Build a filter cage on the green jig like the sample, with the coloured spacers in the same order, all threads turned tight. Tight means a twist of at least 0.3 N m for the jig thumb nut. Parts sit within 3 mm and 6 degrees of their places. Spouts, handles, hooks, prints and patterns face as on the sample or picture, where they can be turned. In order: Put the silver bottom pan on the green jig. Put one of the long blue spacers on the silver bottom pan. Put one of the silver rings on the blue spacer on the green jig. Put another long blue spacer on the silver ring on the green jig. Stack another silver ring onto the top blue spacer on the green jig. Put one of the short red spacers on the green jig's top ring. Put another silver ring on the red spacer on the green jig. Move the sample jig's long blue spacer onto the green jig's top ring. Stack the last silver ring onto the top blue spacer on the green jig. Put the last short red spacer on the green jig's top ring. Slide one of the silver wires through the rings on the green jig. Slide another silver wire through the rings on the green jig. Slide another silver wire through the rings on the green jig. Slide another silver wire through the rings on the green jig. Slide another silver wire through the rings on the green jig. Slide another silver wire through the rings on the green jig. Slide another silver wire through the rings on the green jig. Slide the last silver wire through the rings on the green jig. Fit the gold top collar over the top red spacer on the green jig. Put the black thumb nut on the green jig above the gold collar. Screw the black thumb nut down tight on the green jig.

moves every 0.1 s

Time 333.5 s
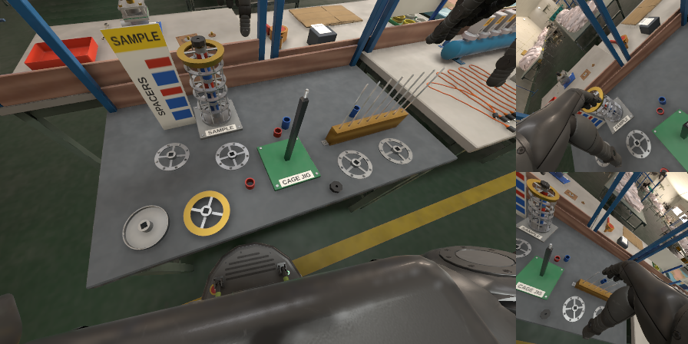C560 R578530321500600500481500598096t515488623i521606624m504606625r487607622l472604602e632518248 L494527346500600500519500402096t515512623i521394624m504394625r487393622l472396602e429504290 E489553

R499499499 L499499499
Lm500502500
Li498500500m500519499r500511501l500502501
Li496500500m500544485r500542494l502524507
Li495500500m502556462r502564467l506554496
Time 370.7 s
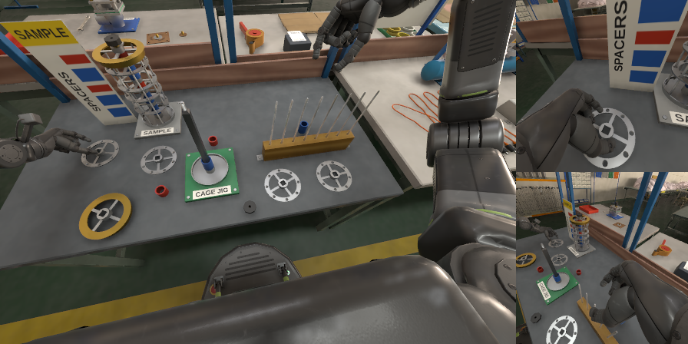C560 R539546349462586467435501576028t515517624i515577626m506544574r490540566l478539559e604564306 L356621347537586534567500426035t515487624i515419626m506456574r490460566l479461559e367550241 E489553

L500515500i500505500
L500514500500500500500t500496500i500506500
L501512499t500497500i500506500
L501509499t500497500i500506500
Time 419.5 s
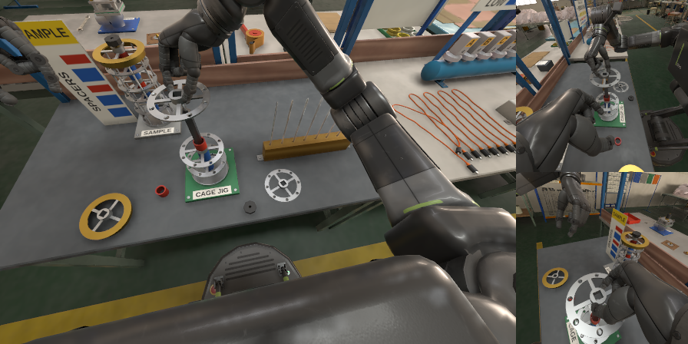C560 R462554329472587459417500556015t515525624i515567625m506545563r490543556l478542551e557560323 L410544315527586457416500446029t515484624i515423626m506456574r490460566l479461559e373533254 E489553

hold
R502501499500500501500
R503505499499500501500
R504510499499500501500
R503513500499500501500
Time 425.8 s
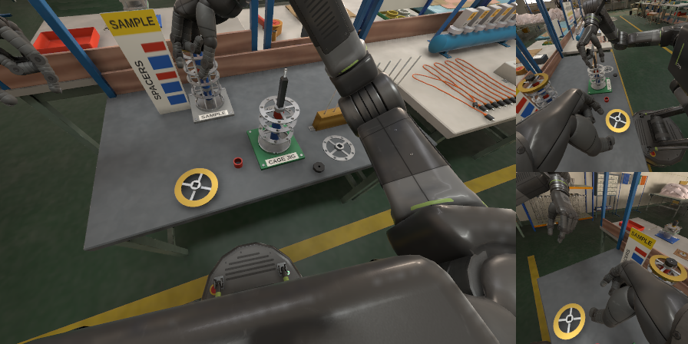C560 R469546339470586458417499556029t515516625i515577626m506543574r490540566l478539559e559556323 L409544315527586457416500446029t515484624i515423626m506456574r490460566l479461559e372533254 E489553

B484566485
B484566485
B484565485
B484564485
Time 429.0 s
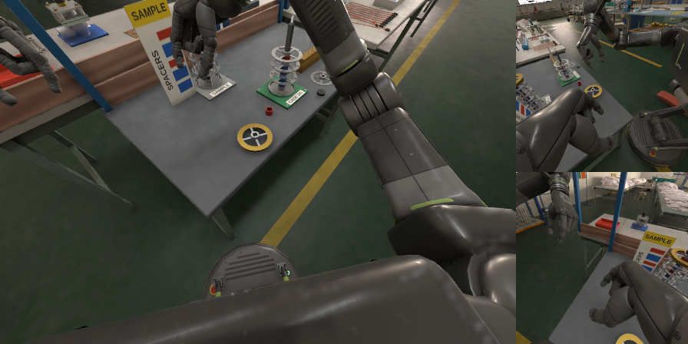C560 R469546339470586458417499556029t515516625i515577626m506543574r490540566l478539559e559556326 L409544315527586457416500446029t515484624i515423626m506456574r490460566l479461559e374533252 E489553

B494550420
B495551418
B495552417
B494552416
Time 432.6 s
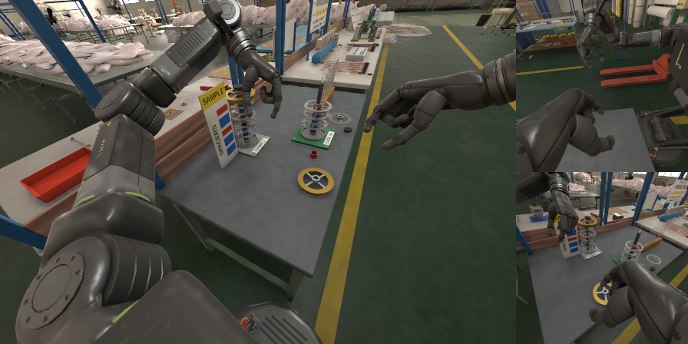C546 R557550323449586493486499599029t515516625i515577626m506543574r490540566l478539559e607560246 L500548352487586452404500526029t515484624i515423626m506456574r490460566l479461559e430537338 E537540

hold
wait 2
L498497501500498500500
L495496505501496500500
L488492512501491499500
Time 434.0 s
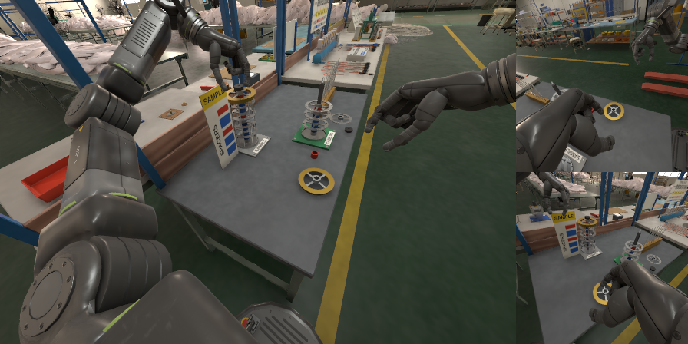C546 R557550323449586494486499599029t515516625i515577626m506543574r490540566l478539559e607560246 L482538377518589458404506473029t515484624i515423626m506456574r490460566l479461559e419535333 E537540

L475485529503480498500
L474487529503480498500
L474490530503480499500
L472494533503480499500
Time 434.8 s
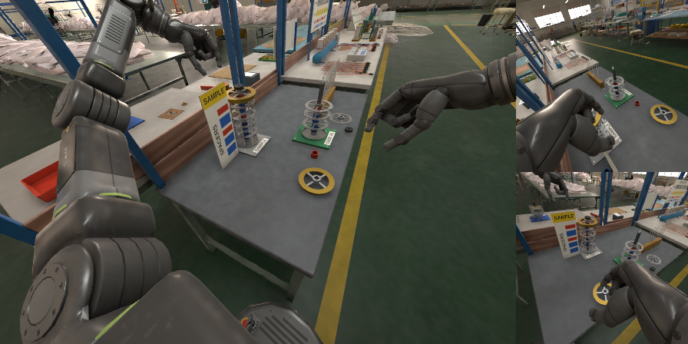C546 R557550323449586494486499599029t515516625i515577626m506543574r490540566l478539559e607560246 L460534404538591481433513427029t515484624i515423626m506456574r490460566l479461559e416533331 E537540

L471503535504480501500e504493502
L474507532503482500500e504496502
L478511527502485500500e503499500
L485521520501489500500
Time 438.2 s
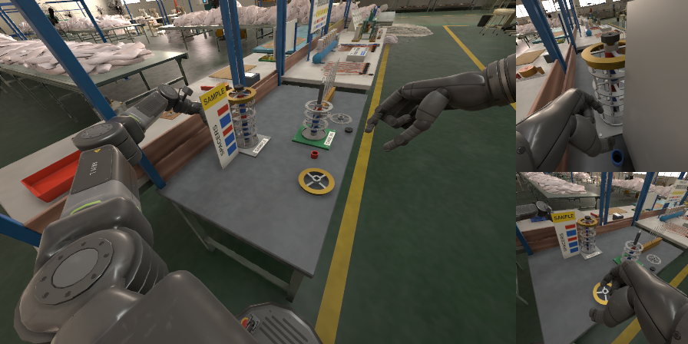C546 R558550323449586494486499599029t515516625i515577626m506543574r490540566l478539559e607560246 L450596422547587486460507409033t515486624i515420626m506456574r490460566l479461559e411553330 E537540

L500518492498502500500
L499525490498502501500
L499529489498503501500
L498531489498502501500
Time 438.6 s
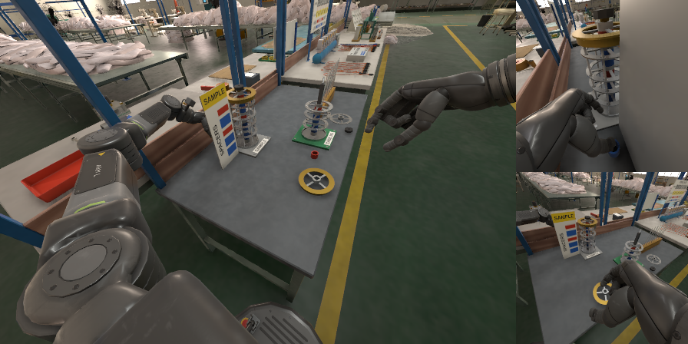C546 R558550323449586494486499599029t515516625i515577626m506543574r490540566l478539559e607560246 L449606419546587482457504410034t515486624i515420626m506456574r490460566l479461559e411556330 E537540

L498530489497502500500
L498527490497502500500
L498523491498502500500
L499517493499502501500
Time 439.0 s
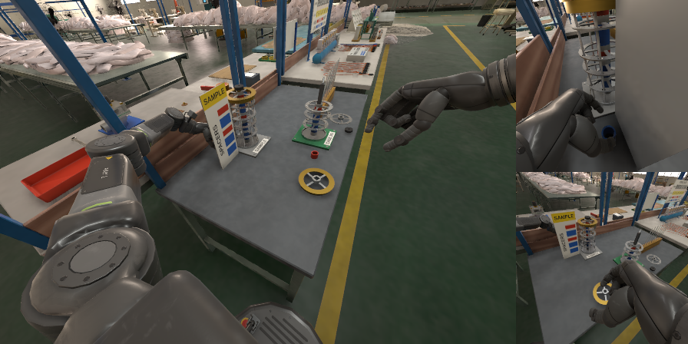C546 R558550323449586494486499599029t515516625i515577626m506543574r490540566l478539559e607560246 L448617416545587478455501411034t515486624i515420626m506456574r490460566l479461559e411560330 E537540

L500510495
hold
L500500498
hold
hold
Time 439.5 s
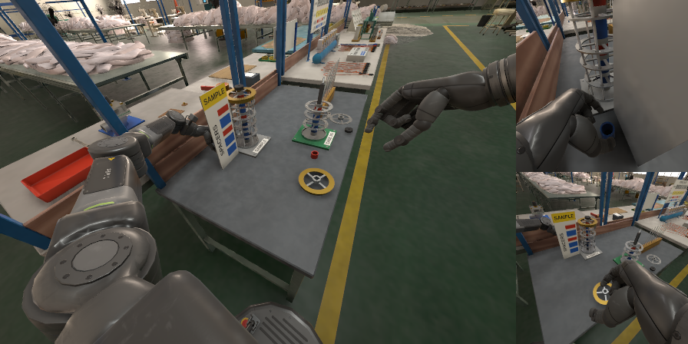C546 R558550323449586494486499599029t515516625i515577626m506543574r490540566l478539559e607560246 L448619415544587477454500411034t515486624i515420626m506456574r490460566l479461559e412561330 E537540

L501504497t500494500i500505500
L502510496
L502514496i500505500
L501514498t500496500i500505500
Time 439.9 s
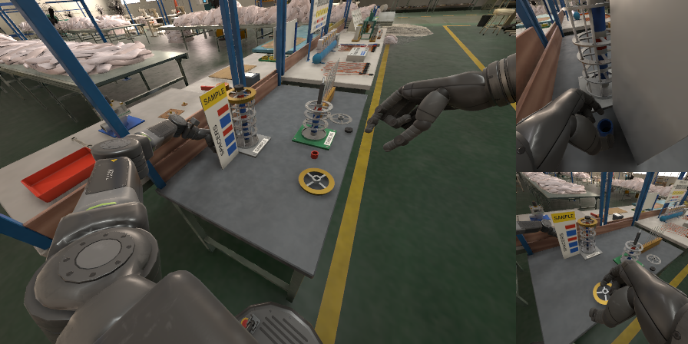C546 R558550323449586494486499599029t515516625i515577626m506543574r490540566l478539559e607560246 L449624414544587477454500411026t515481624i515425626m506456574r490460566l479461559e412563330 E537540

L500512499t500497500i500506500
L500509499t500497500i500506500
L501505498t500497500i500506500
L500502498t500497500i500506500
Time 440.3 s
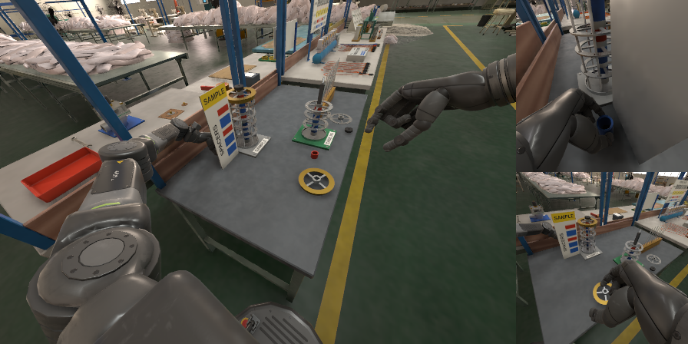C546 R558550323449586493486499599029t515516625i515577626m506543574r490540566l478539559e607560246 L449628414544587477454500411019t515478624i515431626m507456574r490460566l479461559e414565331 E537540

L500500498500500500500t500496500i500506500
Lt500498500i500503499
Lt500496499i500504498m500500498r500500498l500500498
Lt500494499i501506498m500500497r500500497
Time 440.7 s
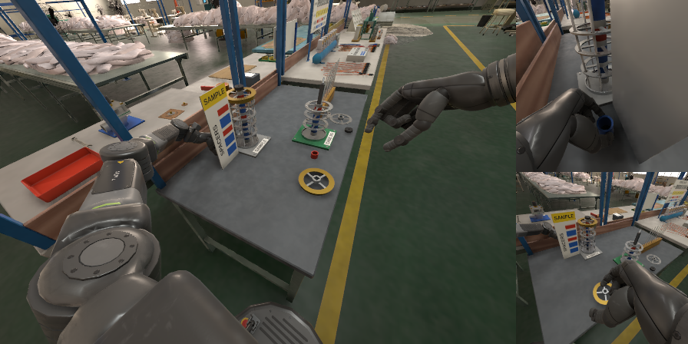C546 R558550323449586494486499599029t515516625i515577626m506543574r490540566l478539559e607560246 L448628414544587477454500411018t516477624i515433625m507456573r490460565l479461559e414565331 E537540

Ll500500497
Lm500500497r500500497
hold
Li500506499m500500497r500499498l500499499
hold
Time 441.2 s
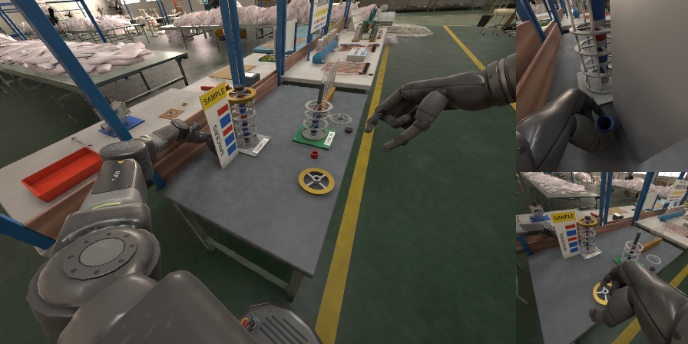C546 R558550323449586494486499599029t515516625i515577626m506543574r490540566l478539559e607560246 L448628414544587477454500411017t516477624i515433625m507456569r490460561l479460556e414565331 E537540

L500496499
L500493499
L500486500
L500477501
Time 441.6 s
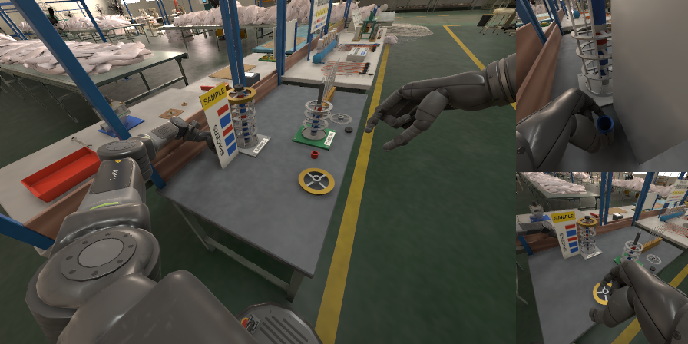C546 R558550323449586493486499599029t515516625i515577626m506543574r490540566l478539559e607560246 L448625415544587477454500411018t516477624i515434625m507456568r490459561l478460555e414564330 E537540

L500468504
L500461506501500501500
L500456508502500502500
L500452509503500503500
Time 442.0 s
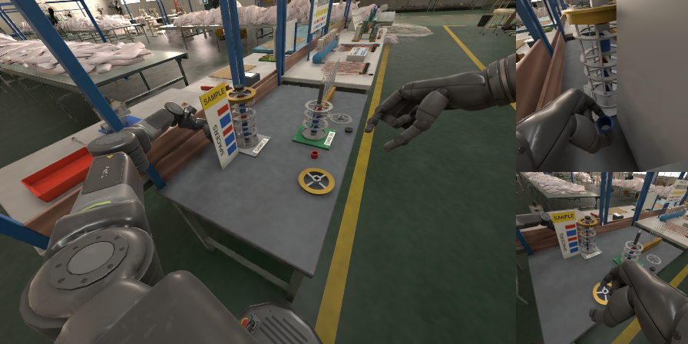C546 R558550323449586494486499599029t515516625i515577626m506543574r490540566l478539559e607560246 L448610418543588478454501411018t516477624i515434625m507456568r490459561l478460555e413559331 E537540

R502500497 L500449510503500503500
R505501494 L500448508504500503500
R512505488 L501446505504500502500
R519508481 L502444502504500501500
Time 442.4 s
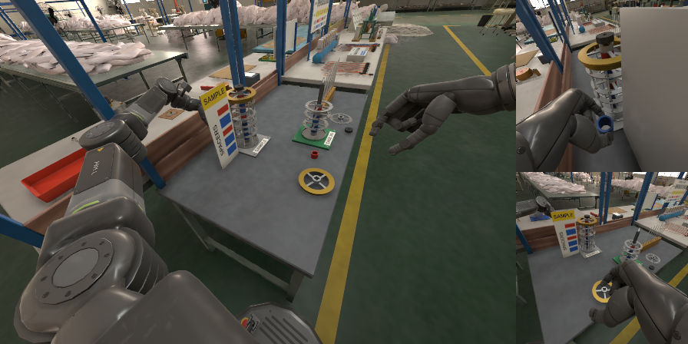C546 R561552320449586494486499599029t515516625i515577626m506543574r490540566l478539559e609561244 L448590422540590483454503411018t516477624i515434625m507456568r490459561l478460555e414553332 E537540

R526512474 L503443500505500501500
R531515470 L503443498505501501500
R534517468 L503443498505501501500
R534517467 L503443498505501501500t499494499l500500499
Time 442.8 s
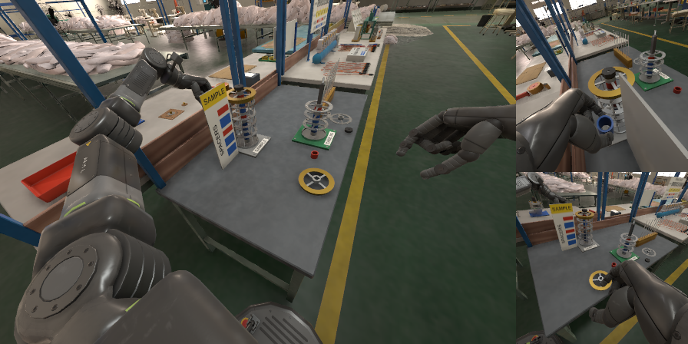C546 R573558310449586494486499599029t515516625i515577626m506543574r490540566l478539559e615568233 L449568422538592489453509412018t516477624i515434625m507456568r490459561l478460555e414546332 E537540

R534517467 L503443499505500501500
R534517466e507510479 L503443498505500501500e514473504
R535517466500500499500e511510462 L504443497505501500500
R535517467 L505446495505502500500
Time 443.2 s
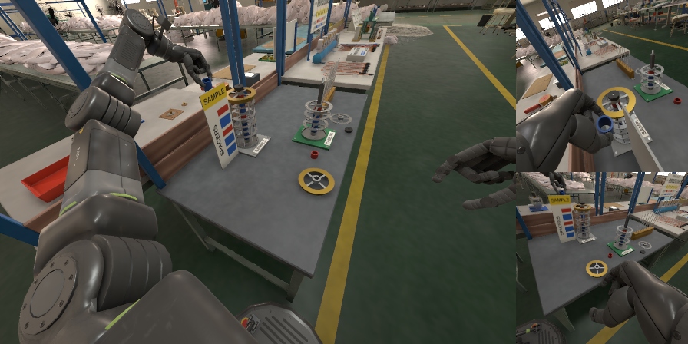C546 R586565297450586494487499599029t515516625i515577626m506543574r490540566l478539559e619574219 L450547422538592494452514413017t515477624i515434625m507456568r490459561l478460555e418537333 E537540

R535517466 L508454489503504500500
R534516467 L514464481501506500500
R535517467 L520476472499510500500
R535517467 L526486463498513499500
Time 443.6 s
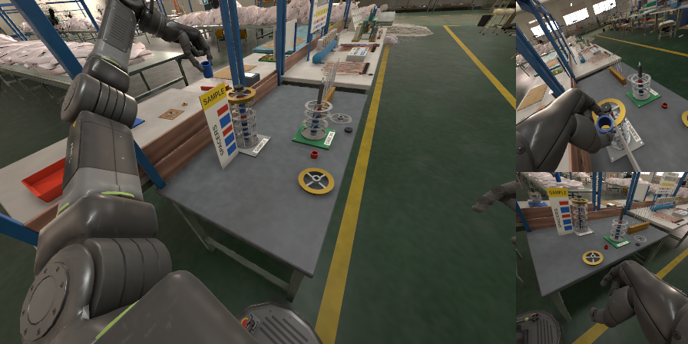C546 R599572284450586494487499599029t515516625i515577626m506543574r490540566l478539559e621577203 L456534415537592492444515419017t515477624i515434625m507456568r490459561l478460555e420531333 E537540

R534517467499500499500 L530493457496515498500
R534517467 L532496455495515498500e484511493
R534517467 L532497454495516498500e487507494
R535517468 L533497454495516498500
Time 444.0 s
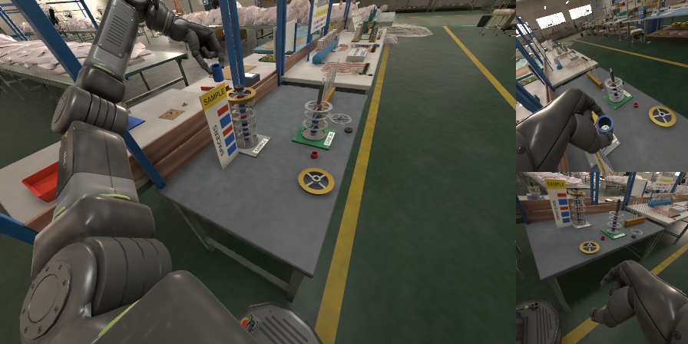C546 R613579272450586494487500599029t515516625i515577626m506543574r490540566l478539559e621578190 L468533397536591479429512431017t515477624i515434625m507456568r490459561l478460555e414535331 E537540

R533516469 L535500455495515498500
R530514472 L537504457496513499500
R523511477 L539509458497511499500
R516508484 L541513459497509500500
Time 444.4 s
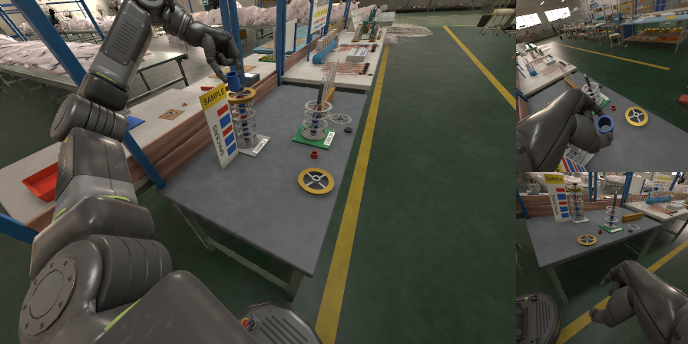C546 R624585262450586494487500599029t515516625i515577626m506543574r490540566l478539559e620577181 L482535380532589469418510443017t515477624i515434625m507456568r490459561l478460555e411538330 E537540

R509504491 L543517460498507500500
L544519461498506500500e499504498
L544519461498506500500
R499499499 L543518461498507500500
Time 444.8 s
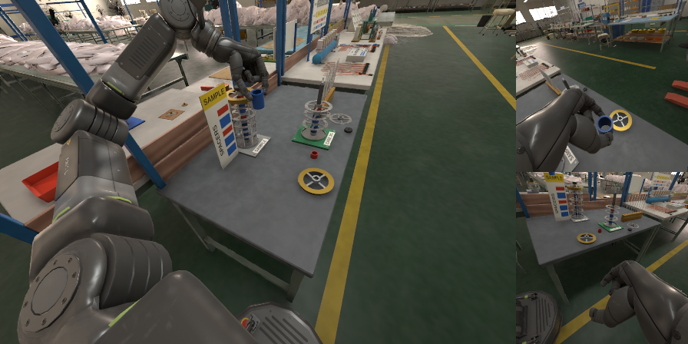C546 R625585261450586493487500599029t515516625i515577626m506543574r490540566l478539559e620577180 L499543365529589464413508451017t515477624i515434625m507456568r490459561l478460555e410541330 E537540

L544519461499507501500
L544519462499506501500
L544518462499506501500e515499509
L543519462498506500500e519498510
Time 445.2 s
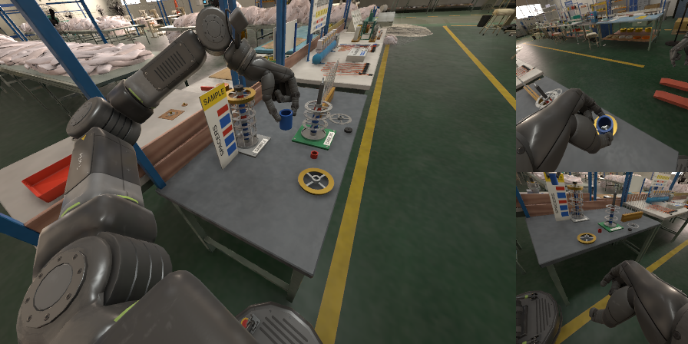C546 R625585261450586493487500599029t515516625i515577626m506543574r490540566l478539559e620577180 L515550352524589461410506457017t515477624i515434625m507456568r490459561l478460555e416541333 E537540

L543518462499506500500e523496511
L543519461499506500500
L543518461499507501500
L542519461498507501500
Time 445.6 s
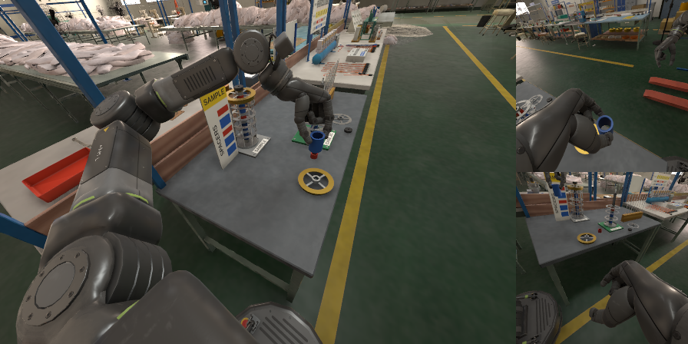C546 R625586261450586493487500599029t515516625i515577626m506543574r490540566l478539559e620577180 L534559335519588457406504467017t515477624i515434625m507456568r490459561l478460555e425541338 E537540

L543519462499506501500
L543519462499506500500e538497510
L543519462499506500500
L543519461499506500500
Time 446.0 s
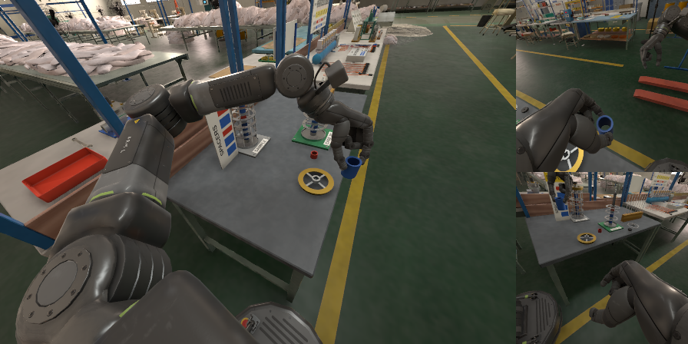C546 R625586261450586493487500599029t515516625i515577626m506543574r490540566l478539559e620577180 L551566320514588454403502475017t515477624i515434625m507456568r490459561l478460555e441540342 E537540

L543519462499506501500
L543519462499506500500e551502502
L541517464499506500500e549501499
L536515467499505500500e544502497
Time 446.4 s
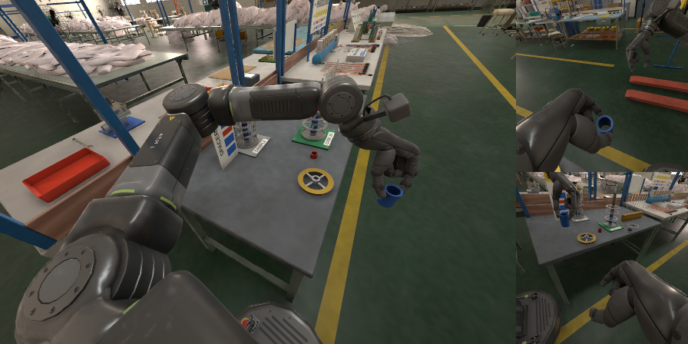C546 R625586261450586493487500599029t515516625i515577626m506543574r490540566l478539559e620577180 L568574305509587451401500483017t515477624i515434625m507456568r490459561l478460555e460541343 E537540

L528512474499504500500e536504496
L518509483499502500500
L509504491
L503501496500500500500
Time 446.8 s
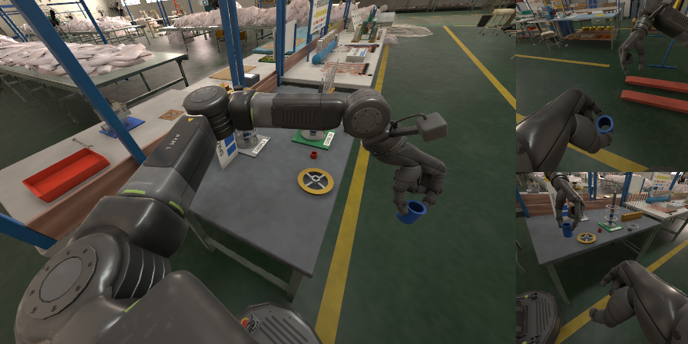C546 R625586261450586493487500599029t515516625i515577626m506543574r490540566l478539559e620577180 L575578299507587450401500486017t515477624i515434625m507456568r490459561l478460555e471542342 E537540

hold
hold
hold
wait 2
R498499501 L497499502
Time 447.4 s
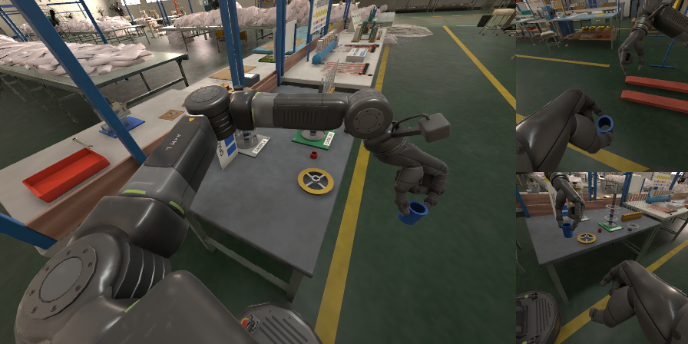C546 R625586261450586493487500599029t515516625i515577626m506543574r490540566l478539559e620577180 L575578299507587450401500486017t515477624i515434625m507456568r490459561l478460555e472542342 E537540

R497499501
L497499501
R498498500 L498499500
Lt502494499i501505499
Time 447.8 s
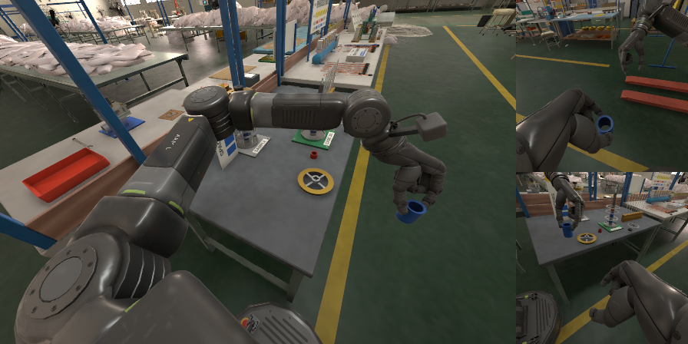C546 R624586261450586493487500599029t515516625i515577626m506543574r490540566l478539559e620578180 L574578299507587450401500486017t515477624i515434625m507456568r490459561l478460555e471542342 E537540

hold
R499498500 L498498500
R498493500e499496502 L498493499e501506499
R498485499501500499500e498491503 L498485499e502509498
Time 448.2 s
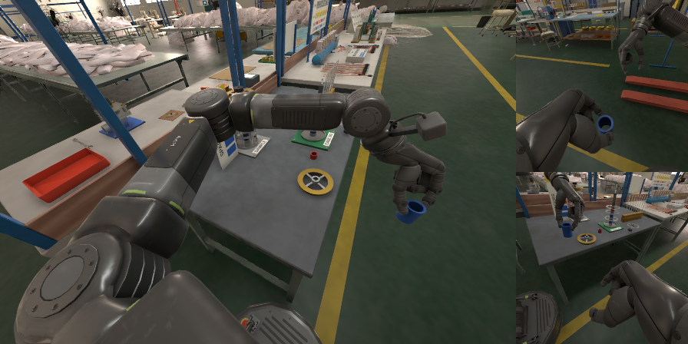C545 R625585262450586494487500599029t515516625i515577626m506543574r490540566l478539559e620578181 L574577299507587450401500486017t516477624i515433625m507456568r490459561l478460555e471544342 E537540

R498476499e496485504 L498477498500500499500e503506495
R498472499e496480506 L498473499t499494499e503501493
R499469500e496477507 L499469499e504495492
R499473500e496477506 L499473500e504492492
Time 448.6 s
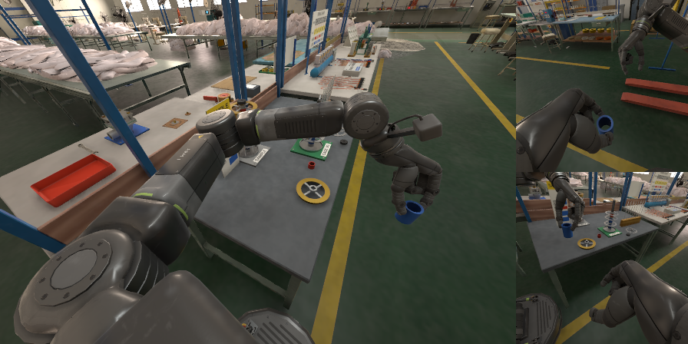C544 R628584265451587494487499599029t515516625i515577626m506543574r490540566l478539559e621581186 L578576303507587451401501486017t515477624i515433625m507456568r490459561l478460555e475554344 E537540

R499475500e496477505 L499475500e503490492
R499475500e496477504 L499475501e503488492
R499475500e497477504 L499476501e503487493
R498477500e497478503 L498478500e503488493
